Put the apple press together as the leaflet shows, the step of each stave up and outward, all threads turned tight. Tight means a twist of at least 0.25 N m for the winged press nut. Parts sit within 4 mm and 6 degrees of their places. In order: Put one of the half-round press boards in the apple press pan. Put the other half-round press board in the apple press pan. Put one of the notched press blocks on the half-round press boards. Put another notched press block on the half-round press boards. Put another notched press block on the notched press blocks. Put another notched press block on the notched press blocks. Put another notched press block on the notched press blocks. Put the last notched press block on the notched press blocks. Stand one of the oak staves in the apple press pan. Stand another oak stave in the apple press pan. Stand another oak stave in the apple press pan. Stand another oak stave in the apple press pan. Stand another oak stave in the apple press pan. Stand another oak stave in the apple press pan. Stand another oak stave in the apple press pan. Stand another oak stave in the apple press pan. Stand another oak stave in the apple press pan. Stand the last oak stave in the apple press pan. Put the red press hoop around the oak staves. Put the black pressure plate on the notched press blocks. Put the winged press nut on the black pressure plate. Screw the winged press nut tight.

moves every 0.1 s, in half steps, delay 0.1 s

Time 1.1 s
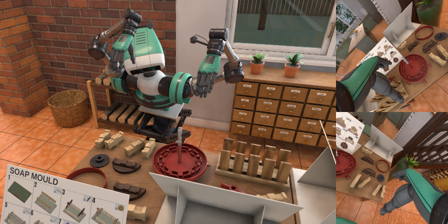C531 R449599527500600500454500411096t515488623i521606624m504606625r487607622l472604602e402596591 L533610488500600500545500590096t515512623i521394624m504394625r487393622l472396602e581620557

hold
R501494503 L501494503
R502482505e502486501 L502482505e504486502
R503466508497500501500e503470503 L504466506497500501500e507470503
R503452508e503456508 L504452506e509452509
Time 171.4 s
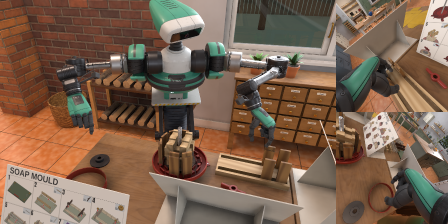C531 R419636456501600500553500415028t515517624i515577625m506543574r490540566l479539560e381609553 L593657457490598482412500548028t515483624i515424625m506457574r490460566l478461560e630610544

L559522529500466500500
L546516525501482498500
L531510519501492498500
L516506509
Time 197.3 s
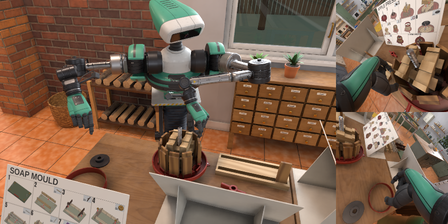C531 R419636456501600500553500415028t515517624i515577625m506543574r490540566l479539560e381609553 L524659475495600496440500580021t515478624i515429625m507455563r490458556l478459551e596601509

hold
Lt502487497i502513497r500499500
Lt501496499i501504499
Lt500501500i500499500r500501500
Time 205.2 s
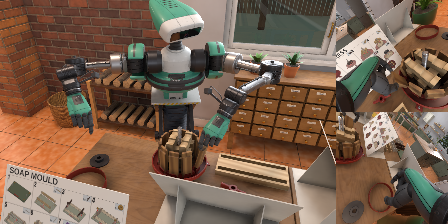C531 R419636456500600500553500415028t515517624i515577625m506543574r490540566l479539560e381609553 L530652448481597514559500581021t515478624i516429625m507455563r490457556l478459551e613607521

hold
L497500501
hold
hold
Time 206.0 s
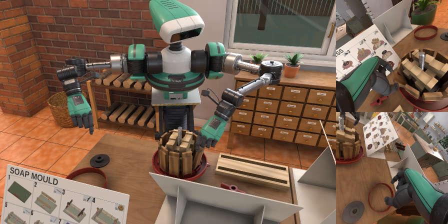C531 R419636456501600500553500415028t515517624i515577625m506543574r490540566l479539560e381609553 L528655448480597513559501581021t515478624i516429625m507455563r490457556l478459551e613608521

L499506502494500493500
L487506509492500488500
L480508515490500484500
L479510517490500484500
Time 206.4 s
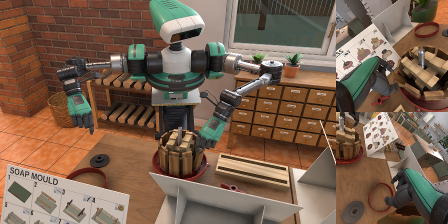C531 R419636456500600500553500415028t515517624i515577625m506543574r490540566l479539560e381609553 L528656449486599509559501581021t515478624i516429625m507455563r490457556l478459551e613606520

L481512513491500487500
L487510509492500490500
L494506504
hold
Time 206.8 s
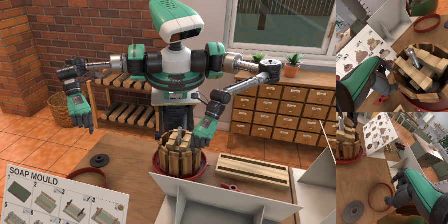C531 R419636456501600500553500415028t515517624i515577625m506543574r490540566l479539560e381609553 L524659451494600502559501581021t515478624i516429625m507455563r490457556l478459551e611605519

hold
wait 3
L501502503
L501504503
hold
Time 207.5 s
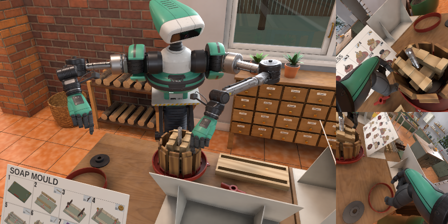C531 R419636456501600500553500415028t515517624i515577625m506543574r490540566l479539560e381609553 L524659451494600502559501581021t515478624i516428625m507455563r490457556l478459551e611605519

Lt503484497
hold
hold
Rt500494501i500508500m500501505r500500501
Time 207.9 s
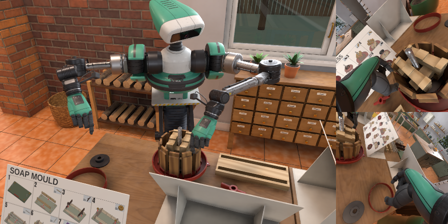C531 R419636456501600500553500415028t515517624i515577625m506543574r490540566l479539560e381609553 L524659451494600502559502581021t516478624i516429625m507455563r490457556l478459551e611605519

Rt499476500i501527496m499513525r499502515l500499505
Rt499461493i504542488m497546540r497523541l499507530
Rt498459484i505539484m498577528r496566544l495541545 Lt501483496
Rt499471483m499572506r497581522l489578522
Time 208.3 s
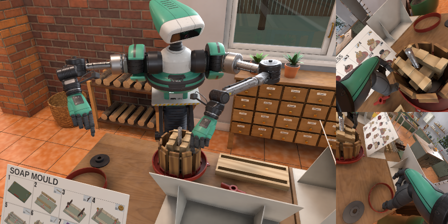C531 R419636456501600500553500415091t514486622i518612618m504572611r488551599l479540581e381609553 L524659451494600502559501581021t516478624i516429625m507455563r490457556l478459551e611605519

Rt499485488i502512492r501558499l491575491
Rt502494494r502524492l497540482
Rr501513493l501512489
R500502500t502503503i500497503m500497503r500502501l502500500 Lt500488497i501513497
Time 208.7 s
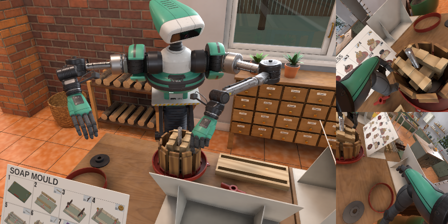C531 R419636456501600500553500415096t514464607i521630607m504630609r488624609l469621588e381609553 L524659451494600502559501581021t516478624i516428625m507455563r490457556l478459551e611605519

R496520494t501510508i500490508m500491508r500498503l502497504 Lt500496499i500504499
R493542486500496500500i500496503m500498502r500495504l501498503 Lt500501500i500499500
R488574477502488501500t500505503i500496502m500498501r500495504l501496504
R484598468502482501500t500500501i500496503m500495503r500496503l501498502 Lt500502500i500499500
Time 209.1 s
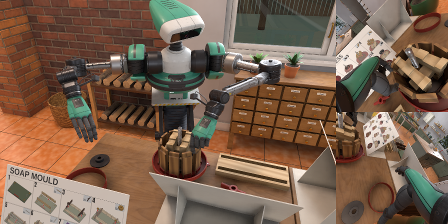C531 R418641455501600500554500416096t515472614i521623612m504625613r488624611l471619590e381611552 L524659452494600502559501581023t516479624i515427625m507455563r490457556l478459551e611605519

R480614462501476503500t500499500m500494504r500496503l501497503 Lt500502500i500498500
R480618462501474503500t500501500i500496503m500495504 L501496498t500502500
R480620462501474503500t500503501e521528450 L503484499t501502500
R480618462501476503500t500501501m500499501e526528442 L506468496
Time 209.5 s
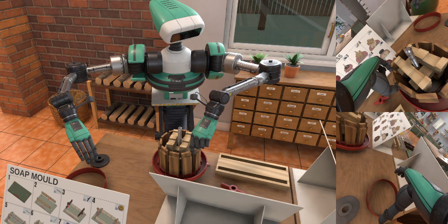C531 R414665447499600502568502427096t515473615i521618616m504619617r488619614l472616594e385616543 L525659451494600503559501581026t516481624i515425625m507455563r490457556l478459551e611605519

R482600468499480502500t500506503i500496502m500497501 L514448493500504500500t500501500
R487580476499486502500t500501501i501500500m500499500 L526436490501512498500m500501503r500502502l500501501
R490554484499492502500t500506502i500498501m500498500 L543426493499530497500i500499500m500501506r500501504l500501503e513484515
R494536489t500499499i500502499m500501499 L560426499499548497500t499501500m500500506r500503505l501502506e518488519
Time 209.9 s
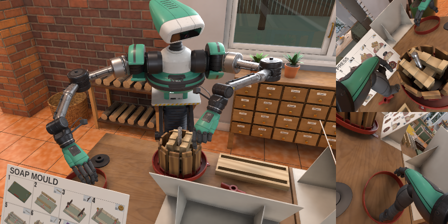C531 R410685441498600502577503436096t515477617i521617617m504617618r488619614l472615594e390621534 L528648450496600503564501577027t516482624i515425625m507456565r490458557l478459551e613602521

R498518495t500498499i500501500m500501500 L583430507498562499500m500500506r500501506
L600444517496570498500m500500505r500500504
R500498500 L610466528496574498500m500501504r500499503l500500502
L611484537496572498500r500500502l500500502
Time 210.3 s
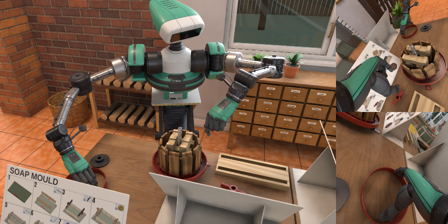C531 R409688440498600502577503437096t515476616i521618617m504618618r488619614l472615594e390622533 L546635451498600501590501543028t515483624i515424625m507456572r490459563l479461557e618603526

L597500538498560499500r500500502e519510522
L579508534499544497500l500500501e518504524
L556510527501526498500r500500501l500500501
L537510519501512498500
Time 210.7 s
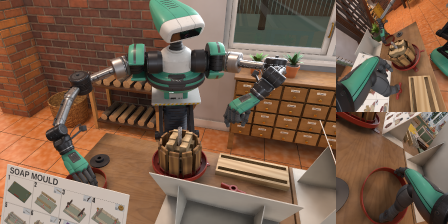C531 R409688440498600502577503437096t515476616i521618617m504618618r488619614l472615594e390622533 L565635458499600499600501506028t515483624i515424625m507457574r490459565l478461559e622605531

L517504510
hold
hold
hold
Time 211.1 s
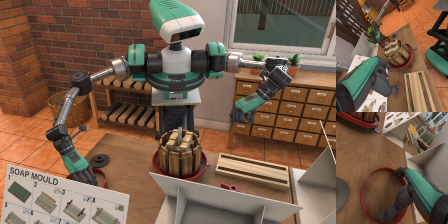C531 R409688440497600502577503437096t515476616i521618617m504618618r488619614l472615594e390622533 L568636460500600500600500503028t515483624i515424625m507457574r490459566l478461560e623606533

R500516500
R501532503
R501538503
R499530502
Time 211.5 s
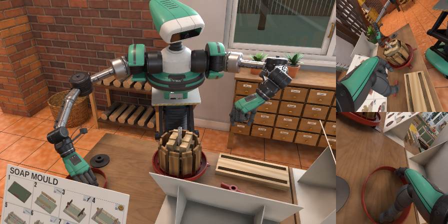C531 R410693440498600502577503437096t515476616i521618617m504618618r488619614l472615594e391624533 L568636460500600500600500503028t515483624i515424625m507457574r490459566l478461560e623606533

R500518500
hold
hold
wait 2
Rt500497498i500503498m500503498r500503498l499502498
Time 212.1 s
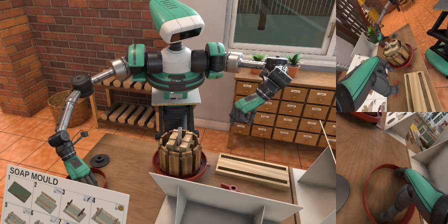C531 R410695440497600502577503437096t515476616i521618617m504618618r488619614l472615594e392625532 L568636460500600500600500503028t515483624i515424625m507457574r490459566l478461560e623606533

Rt500491494i500509493m500509493r500508493l499505495
Rt500489491i500512491m500511491r500511491l498508491
Rt500491492i500509493
Rt500491491i500504496m500509494l498506493
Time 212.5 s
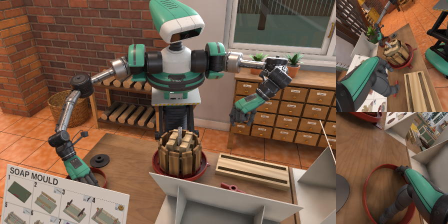C531 R409696440498600502577503437096t514473613i521628609m504624612r488627607l471621588e392625532 L568636460500600500600500503028t515483624i515424625m507457574r490459566l478461560e623606533

Rt501488489m500508494r499505496l499504496
Rt501487488i500503497m500508495r499506496l499503496
Rt502485487m500508495r498506495
Rt502483486i500504497m500509495r498507495
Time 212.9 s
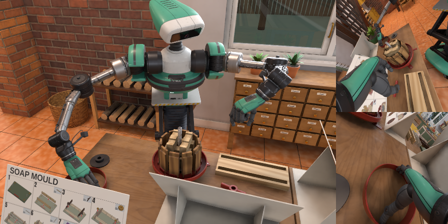C531 R409696440498600502577503437096t514473612i521628608m504627610r488627606l469625583e391625532 L568636460500600500600500503028t515483624i515424625m507457574r490459566l478461560e623606533

Rt503482485m500510495
R500496500500500500500t503480483m500510494r498508494
Rt503479482i500505497m500511494r498509494
R500492500t503477480i500505496m500511493
R500476500t504476478m500512493r497510493
R502456501t504474477i500506496m500513493r497511493
R512430503t504473474i501506495m500513492r497512492
